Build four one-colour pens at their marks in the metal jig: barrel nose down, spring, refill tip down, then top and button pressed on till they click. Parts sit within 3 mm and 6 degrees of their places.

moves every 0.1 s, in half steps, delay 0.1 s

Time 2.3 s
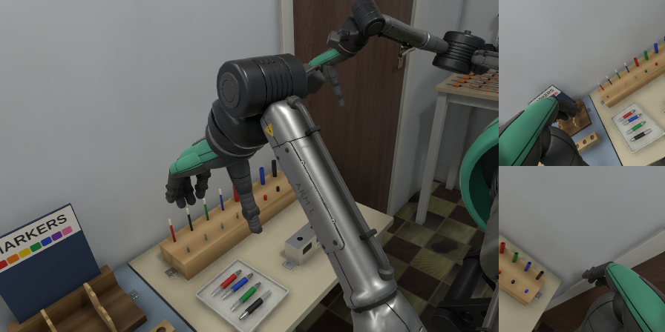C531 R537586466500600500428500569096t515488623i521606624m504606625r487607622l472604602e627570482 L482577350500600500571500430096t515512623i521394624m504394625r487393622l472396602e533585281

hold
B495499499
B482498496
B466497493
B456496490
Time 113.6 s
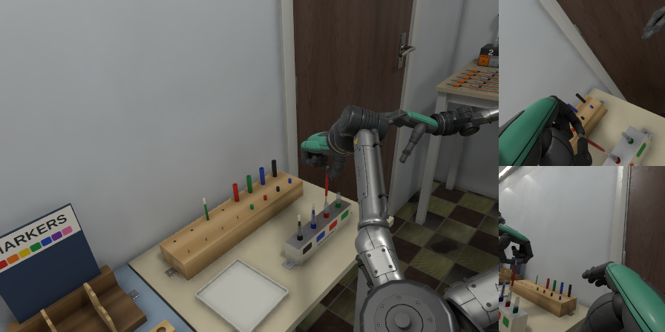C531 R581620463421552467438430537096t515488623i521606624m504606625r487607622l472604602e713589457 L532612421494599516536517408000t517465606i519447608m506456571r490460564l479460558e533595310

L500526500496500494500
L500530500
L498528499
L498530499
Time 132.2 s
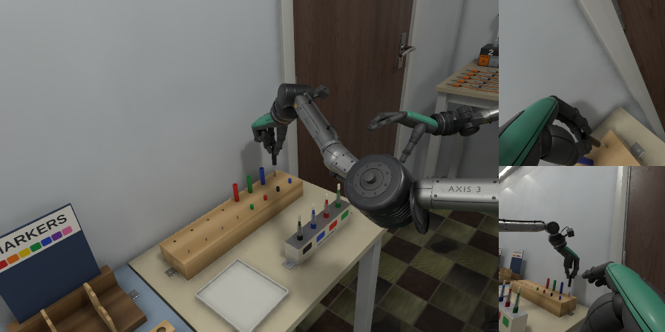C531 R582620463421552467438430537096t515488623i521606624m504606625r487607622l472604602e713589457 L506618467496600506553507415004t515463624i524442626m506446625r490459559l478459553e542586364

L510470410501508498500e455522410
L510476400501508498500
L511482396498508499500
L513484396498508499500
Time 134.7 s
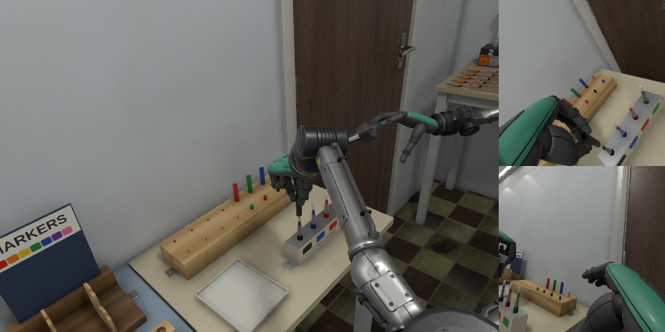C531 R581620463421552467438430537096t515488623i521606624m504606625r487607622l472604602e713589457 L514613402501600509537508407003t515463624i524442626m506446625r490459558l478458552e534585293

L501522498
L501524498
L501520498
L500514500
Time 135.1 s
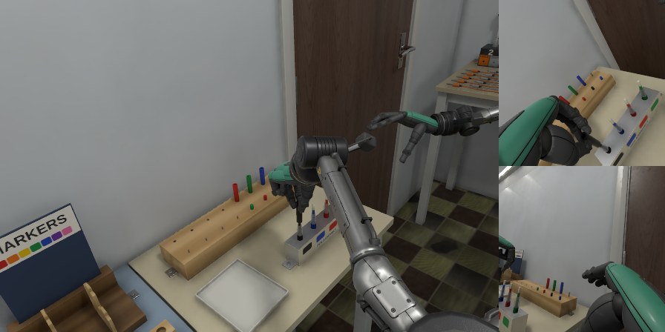C531 R581620463421552467438430537096t515488623i521606624m504606625r487607622l472604602e713589457 L514618402501600509536508407003t515463624i524442626m506446625r490459558l478458552e534586292

L500512500498500499500
L499512502
L501508504498500499500
Lm500502499r499499499
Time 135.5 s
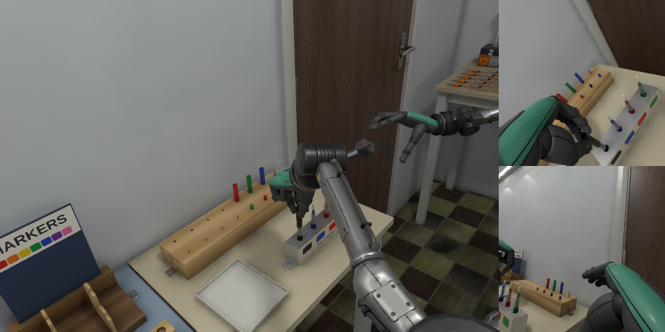C531 R581620463421552467438430537096t515488623i521606624m504606625r487607622l472604602e713589457 L514621402501600508537507407003t515463624i524442626m506446625r490459558l478458552e535587292

hold
hold
L499500497t501496499i500503499m500501500
Lt500501500i500501500m500501500r501500500
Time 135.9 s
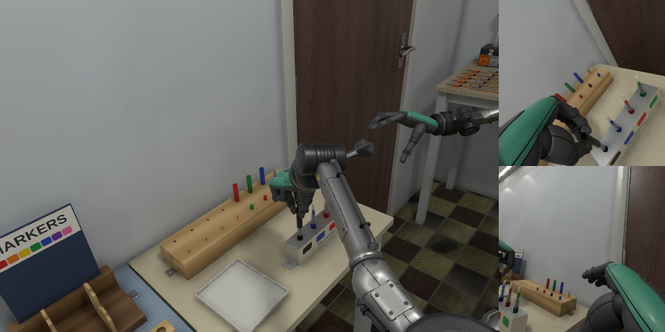C531 R581620463421552467438430537096t515488623i521606624m504606625r487607622l472604602e713589457 L514621402501600508537507407004t515463624i524442626m507446625r490458557l478458552e534587293

Li500499500m500499500
Lt500501500i499498500m500498500
Lt500502500i500497500m500497500
L500498500t500503500i500497500m500497500
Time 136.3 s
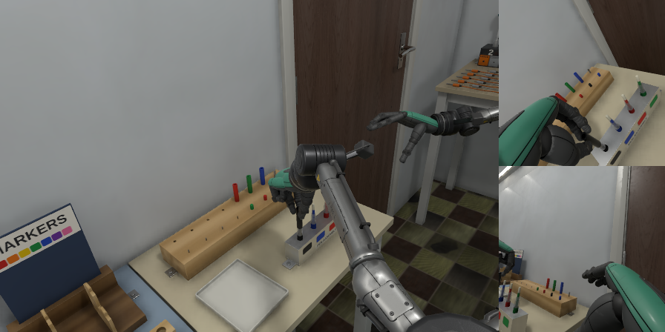C531 R581620463421552467438430537096t515488623i521606624m504606625r487607622l472604602e713589457 L514621402501600508537507407007t515465625i524441626m507444626r491458557l478458552e535587293

Lt500507500i500493500m500491500r499501502l500501502
L500494500t500505500i500496500r499501504l501503503
L502476501l501502504
L501456503l500500502
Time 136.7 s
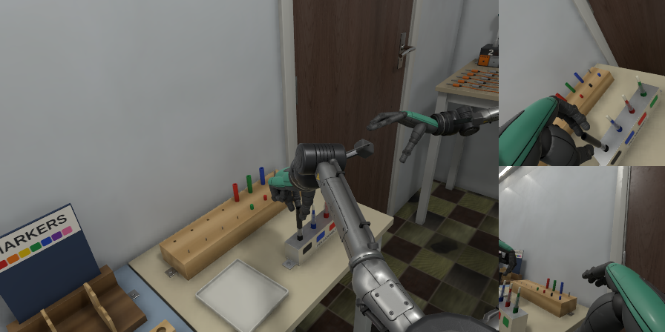C531 R581620463421552467438430537096t515488623i521606624m504606625r487607622l472604602e713589457 L514619402501600508537507407021t515471625i524435626m507435626r490459561l479461555e534587293

L499448508r500500502l500500502
L495452520500498500500r500500502l500500502
L485472550500494500500r500500502
L478494581499490502500r500500502l501500502
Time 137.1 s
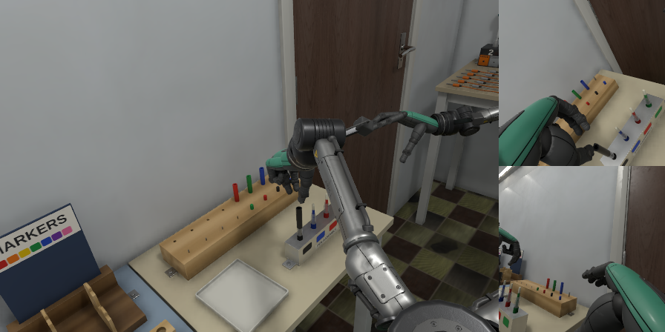C531 R582620463421552467438430537096t515488623i521606624m504606625r487607622l472604602e713589457 L513610405501600508538507408021t515471625i524435626m507435626r490459563l478461557e533586296

L474510599499488502500r500500502
L472518603499488502500r500500502
L472522603499486504500l500500501
L474522603501486504500r500501501
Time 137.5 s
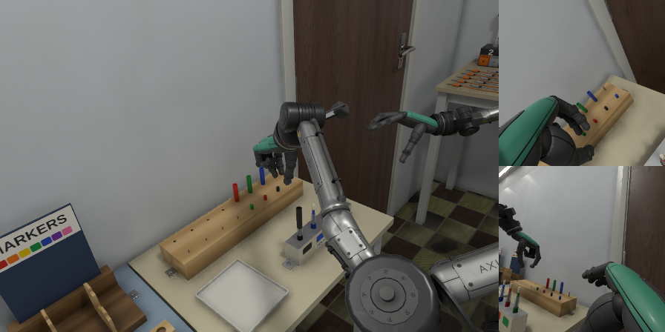C531 R581620463421552467438430537096t515488623i521606624m504606625r487607622l472604602e713589457 L507613425500600507545506411021t515471625i524435626m507435626r490459565l479461559e531593318

L474522603501486504500
L472524603501486504500
L471528600501488504500
L473534594501488504500
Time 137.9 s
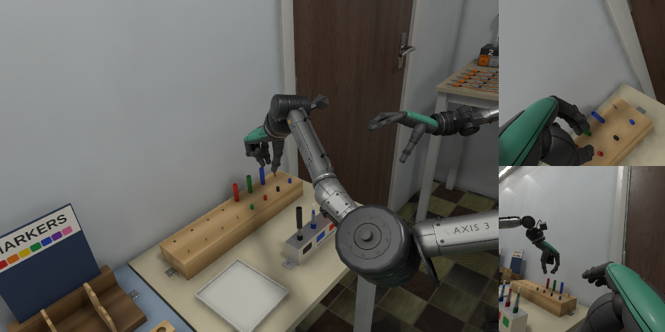C531 R581620463421552467438430537096t515488623i521606624m504606625r487607622l472604602e713589457 L501618447498600506554506416021t515471625i524435626m507435626r490460566l478461559e533593341

L482540570502490505500
L489546543
L491544518
L496536505502498501500
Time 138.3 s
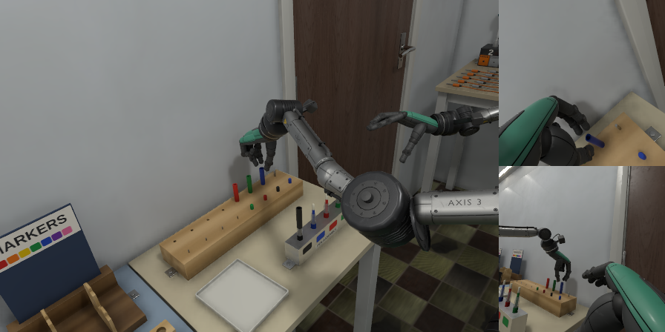C531 R582620463421552467438430537096t515488623i521606624m504606625r487607622l472604602e713589457 L497626461496600506558507419021t515471625i524435626m507435626r490460566l478461559e539590357

L498522499
hold
hold
hold
Lt500496500i500504500m500504500
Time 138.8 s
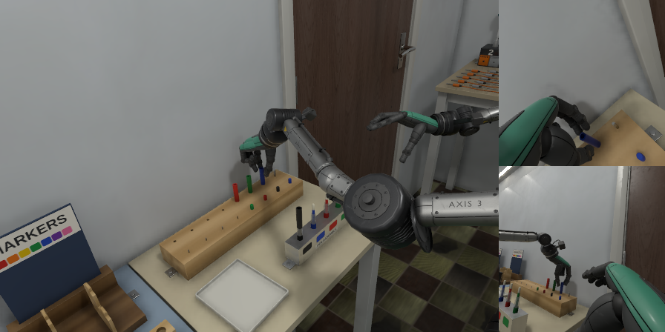C531 R582620463421552467438430537096t515488623i521606624m504606625r487607622l472604602e713589457 L497630461496600506558508419021t515471625i524435626m507435626r490460566l478461559e541591358

Lt500494500i500506500m500506500
Lt500494500i500506500m500506500
Lt500494500i500507500m500506500
Lt500494500i500507500m500506500
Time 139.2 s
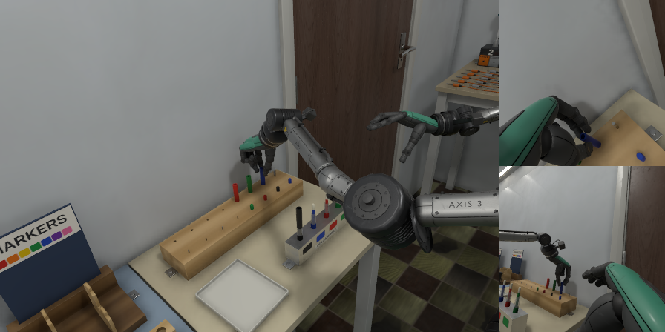C531 R581620463421552467438430537096t515488623i521606624m504606625r487607622l472604602e713589457 L497630461496600506558508419009t515465625i524441626m507441626r490460566l478461559e541591358

Lt500498499m500506499
Lt500497499i499504499m500502499
Lt501492497i499505498m499502498r500500499l500500499
Lt501488497m499502499r500500497l501500497
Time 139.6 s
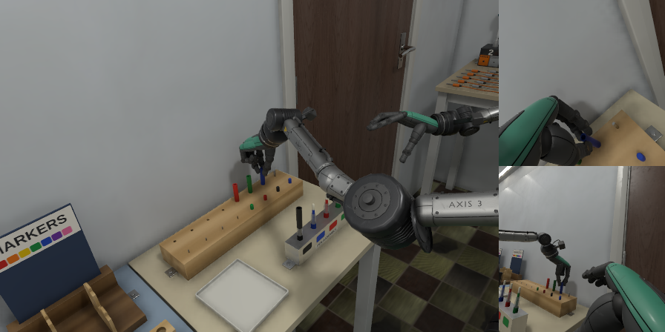C531 R581620463421552467438430537096t515488623i521606624m504606625r487607622l472604602e713589457 L497630461496600507558508419005t514465625i524445626m507445626r490460566l478461559e541591358

L500494500m500503499
L500488500t501491497i498505498r500500497l501499497
L502480501m500504498r500500497
L501474498l500500498
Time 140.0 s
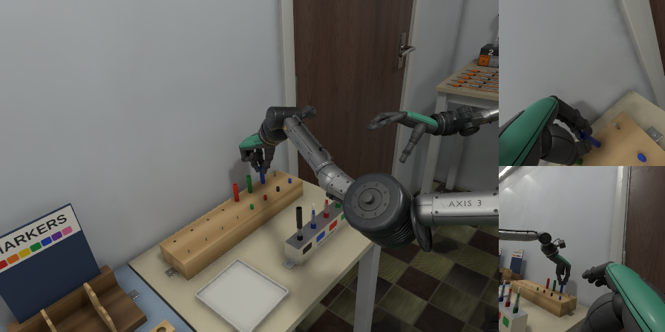C531 R581620463421552467438430537096t515488623i521606624m504606625r487607622l472604602e713589457 L497628461496600506558508419003t514462624i524444626m507444626r490460562l479460556e540591358

L501468498r500500497l500500498
L501464498e492482499
L505460493e488484492
L509456482500502500500r500499499l500499498
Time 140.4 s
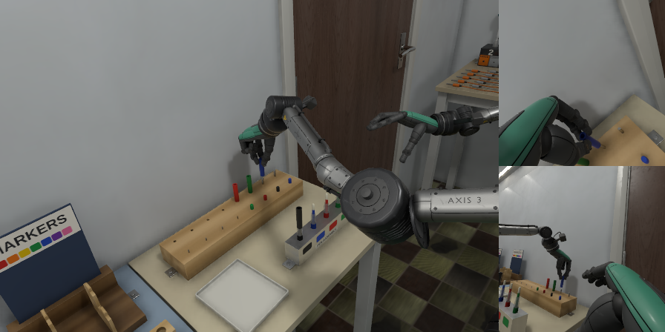C531 R581620463421552467438430537096t515488623i521606624m504606625r487607622l472604602e713589457 L497620460495600507558508419003t514463624i524444626m506445625r490460559l479460554e539588357

L522460455498508499500
L535462430500512500500
L543472413500512500500r500499499
L547476408500512500500
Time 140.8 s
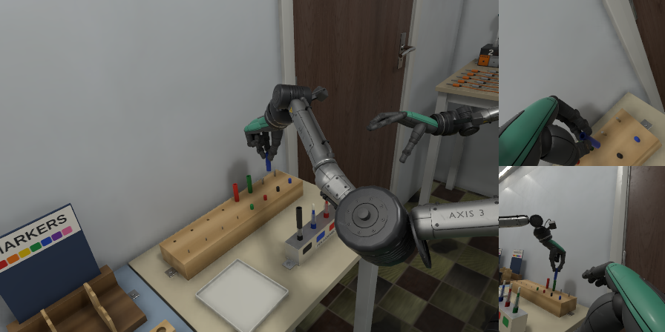C531 R581620463421552467438430537096t515488623i521606624m504606625r487607622l472604602e713589457 L503613450495600507554509416003t514463624i524444626m506445625r490459558l478459552e535590348

L547480408498514499500
L549482409498514499500e483502409
L547482408499514497500e488494409
L547484408499514497500
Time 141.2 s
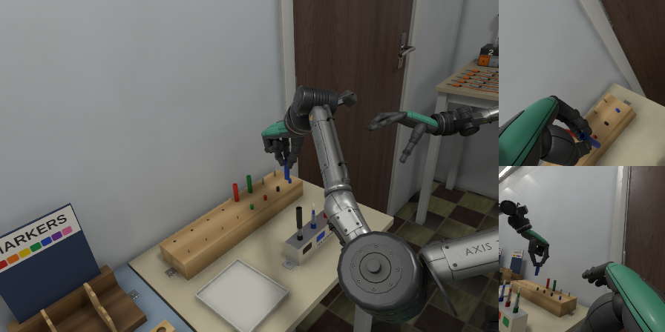C531 R582620463421552467438430537096t515488623i521606624m504606625r487607622l472604602e713589457 L513609430495600507545509411003t514463624i524444626m506445625r490458558l478459552e531593328

L544488412498514499500
L541500419498512499500
L530514445499508497500
L516524472499504497500
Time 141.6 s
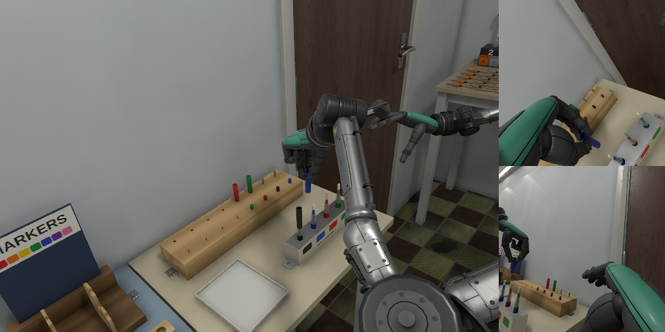C531 R582620463421552467438430537096t515488623i521606624m504606625r487607622l472604602e713589457 L523607413495600508537509408003t514463624i524444626m506445625r490458558l478459552e531591309

L506518489
hold
L500500500
hold
L500500500500502500500
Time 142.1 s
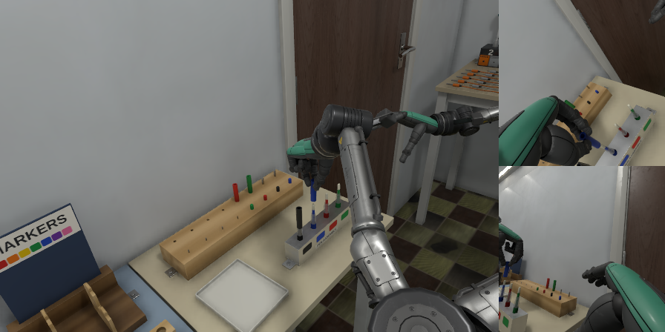C531 R581620463421552467438430537096t515488623i521606624m504606625r487607622l472604602e713589457 L524611411496600507536508407003t514463624i524444626m506445625r490458558l478459552e532591304

L500504500503502499500
L498508499503500497500
L499508497505500498500
L501510498505500498500
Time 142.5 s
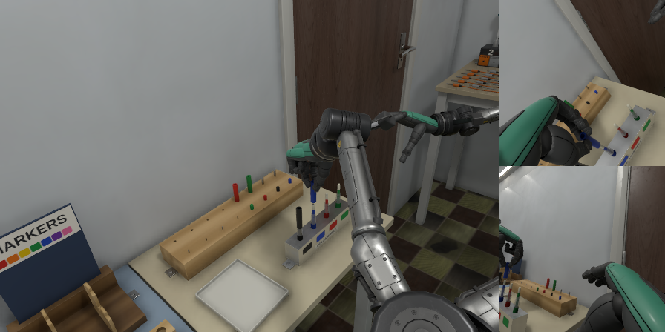C531 R581620463421552467438430537096t515488623i521606624m504606625r487607622l472604602e713589457 L524612411498600509536510407003t514463624i524444626m506445625r490458558l478459552e533591302

L501512498
L500514500
L500516500
L500520500
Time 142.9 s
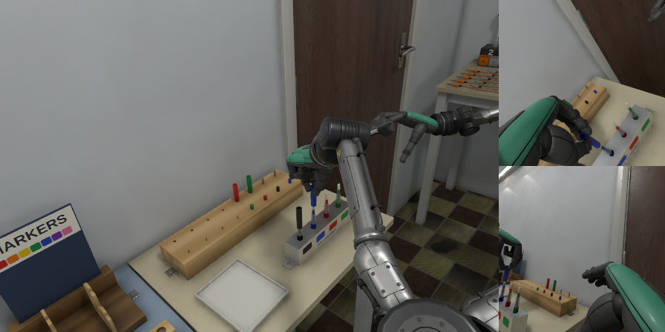C531 R581620463421552467438430537096t515488623i521606624m504606625r487607622l472604602e713589457 L524614411498599511536511407003t514463624i524444626m506445625r490458558l478459552e533591301

L498522499
L501522498
L501518498
L500512500
